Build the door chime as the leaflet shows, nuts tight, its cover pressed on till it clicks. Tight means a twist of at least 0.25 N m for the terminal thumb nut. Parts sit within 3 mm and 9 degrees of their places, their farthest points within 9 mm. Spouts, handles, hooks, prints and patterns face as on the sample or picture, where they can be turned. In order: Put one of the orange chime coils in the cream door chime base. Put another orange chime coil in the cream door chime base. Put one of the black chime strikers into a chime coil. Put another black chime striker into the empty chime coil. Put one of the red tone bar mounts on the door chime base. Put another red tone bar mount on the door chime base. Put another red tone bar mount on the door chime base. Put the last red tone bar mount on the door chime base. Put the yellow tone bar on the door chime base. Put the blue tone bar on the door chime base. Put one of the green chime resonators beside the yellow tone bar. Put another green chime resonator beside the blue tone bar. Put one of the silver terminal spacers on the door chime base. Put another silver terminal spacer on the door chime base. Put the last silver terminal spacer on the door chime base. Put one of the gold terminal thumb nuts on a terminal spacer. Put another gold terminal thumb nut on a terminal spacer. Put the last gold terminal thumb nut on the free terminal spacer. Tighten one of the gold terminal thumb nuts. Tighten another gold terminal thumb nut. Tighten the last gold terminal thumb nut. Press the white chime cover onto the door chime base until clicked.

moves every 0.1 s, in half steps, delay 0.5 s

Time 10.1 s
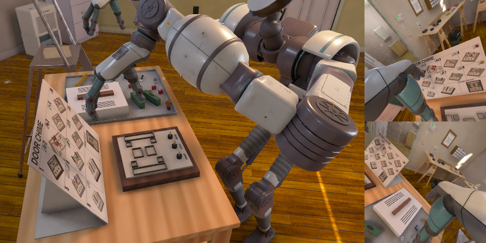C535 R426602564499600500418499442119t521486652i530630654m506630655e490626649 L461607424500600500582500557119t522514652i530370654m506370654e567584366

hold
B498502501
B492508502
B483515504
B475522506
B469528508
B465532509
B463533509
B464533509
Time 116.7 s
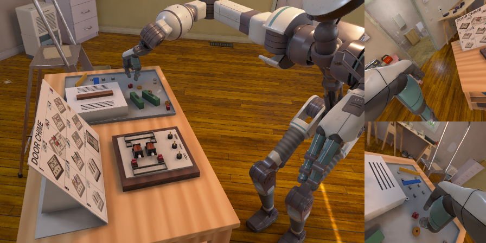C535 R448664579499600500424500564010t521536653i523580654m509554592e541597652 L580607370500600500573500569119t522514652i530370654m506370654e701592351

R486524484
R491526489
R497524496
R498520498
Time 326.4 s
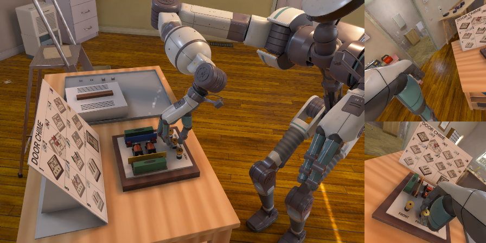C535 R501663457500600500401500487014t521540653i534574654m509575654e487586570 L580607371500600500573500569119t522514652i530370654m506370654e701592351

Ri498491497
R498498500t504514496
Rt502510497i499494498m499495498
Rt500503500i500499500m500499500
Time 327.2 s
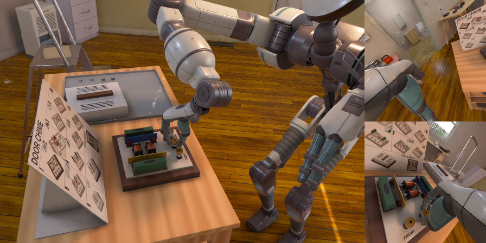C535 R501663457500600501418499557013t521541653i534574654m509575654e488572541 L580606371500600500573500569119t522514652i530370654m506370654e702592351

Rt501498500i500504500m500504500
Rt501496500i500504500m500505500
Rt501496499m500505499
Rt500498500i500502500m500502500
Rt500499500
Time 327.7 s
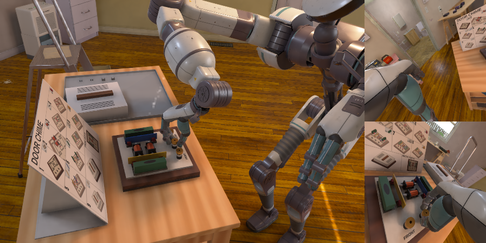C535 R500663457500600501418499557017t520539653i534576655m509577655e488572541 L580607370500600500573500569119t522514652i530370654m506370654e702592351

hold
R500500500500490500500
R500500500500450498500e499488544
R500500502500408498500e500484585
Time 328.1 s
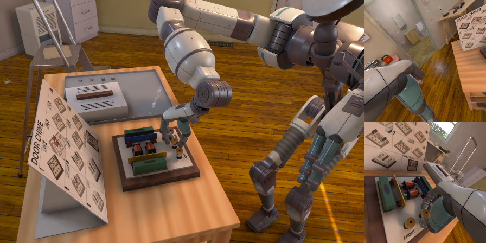C535 R500663456500600501418499557025t521535652i534580655m509582654e488572541 L580607370500600500573500569119t522514652i530370654m506370654e702592351

R501498504498386498500e504490617
R503498506498382498500
R501498504498386498500e513516643
R500498502496392498500e522514636
R500498502496402498500
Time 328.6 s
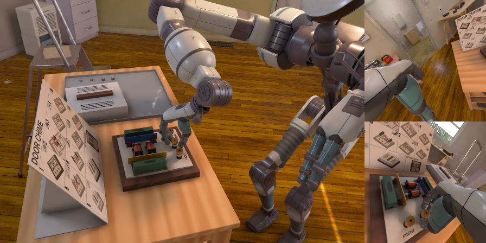C535 R500663456500600502410499544026t521535653i534581655m509582655e488571544 L580607370500600500573500569119t522514652i530370654m506370654e702592352

R500500502496412498500e522518595
R498498500496420498500
R498498502496428498500
R498498502498438498500e512496534
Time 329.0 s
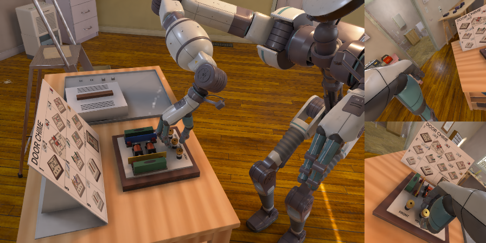C535 R501663457499600503407501464026t521535653i534581655m509582655e489571569 L580606371500600500573500569119t522514652i530370654m506370654e702591352

R498500500498444498500
R498498498498444498500e501518510
R498500500498444498500e496546516
R498500500498444498500e493558511
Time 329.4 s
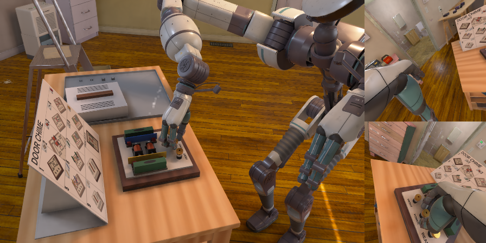C535 R500663457498600503442501418026t521535653i534581655m509582655e493573587 L580606370500600500573500569119t522514652i530370654m506370654e702592351

R498500500500446498500
R498500500500446498500e487562492
R500500500500440498500
R500502502502430496500
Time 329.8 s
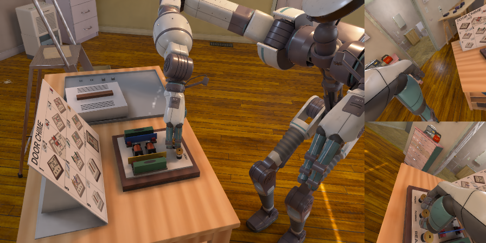C535 R500663457497600501489501401026t521535653i534581655m509582655e495574592 L580607370500600500573500569119t522514652i530370654m506370654e701592351

R500502498502424496500
R502502496502416498500m501504501e477518429
R502504496502402498500m501505501e475508408
R502502496504390499500m501505501 Le500504500
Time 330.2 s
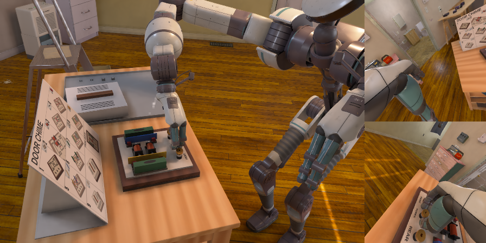C535 R500662457497600500528501404026t521535653i534581655m509581655e493585592 L580606370500600500573500569119t522514652i530370654m506370654e701592351

R500500496504384499500m500501500e479502378
R500502496504404499500m500499500
R499498496504448500500
hold
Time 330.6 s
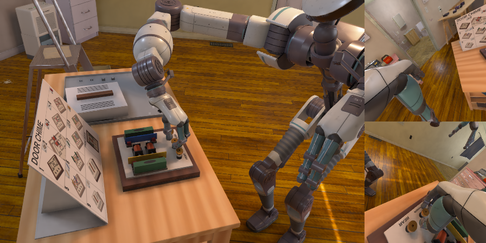C535 R499663458498600499573501432025t521535653i534581655m509579654e489592583 L580607371500600500573500569119t522514652i530370654m506370654e701592351

R500498504
hold
hold
Ri500499500m500498500
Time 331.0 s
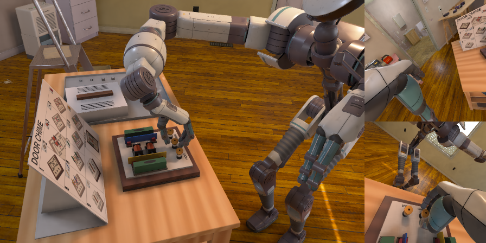C535 R500663457500600498600500502027t521535653i534581655m509583655e485594561 L580607370500600500573500569119t522514652i530370654m506370654e701592351

Rt501504501i500495500m500495500
Rm500494500
R500500500t501504500i499495500m500495500
Ri499499499m500498499
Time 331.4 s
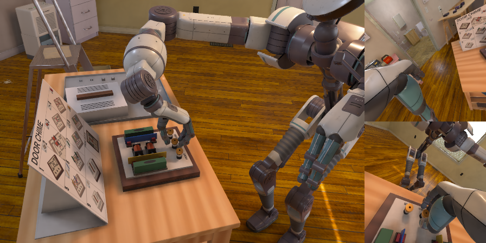C535 R500663457499600500600501509026t521535653i534581655m509582655e485594559 L580606371500600500573500569119t522514652i530370654m506370654e701592351

Rt501510497i499496498m499495497
Rt501515496i499494498m499493497
Rt502518494i499492497m499491496
R500498500500504500500t502519493i499491497m500490496
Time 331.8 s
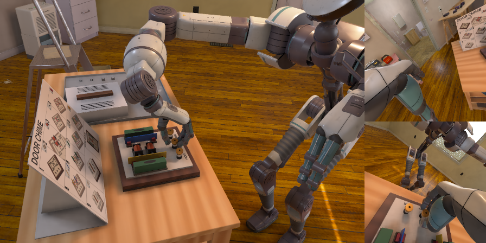C535 R500663457499600500600501509020t521537654i534577655m509578655e485593559 L580607370500600500573500569119t522514652i530370654m506370654e701592351

R500500500500538500500t502519494i499490497e503500539
R500500500498578500500e509498578
R502498502498600502500
R502500502498604502500t501520493m499490496e521492605
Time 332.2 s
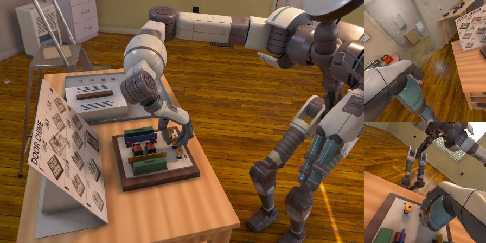C535 R499663457499600500600501509014t522541653i533575654m509576654e485594559 L580607370500600500573500569119t522514652i530370654m506370654e701592351

R502500500498600500500t501522493i498490497
R502500500496594500500t501522492m499489496e525482588
R502500500496584501500
R500500498498572502500t502519493i498492497m499492496
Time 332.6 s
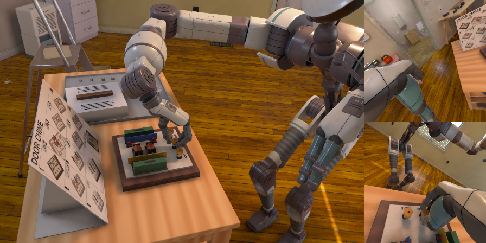C535 R499663457499600501596502472013t522541652i534574654m509575654e485593566 L580607370500600500573500569119t522514652i530370654m506370654e701592351

R500500498498566500500t502517495i498493498m499492497e516480536
R500500498498564500500t501515495i498494498m500493497
R502500498500562502500m500494497
R502500500500560502500e504508513
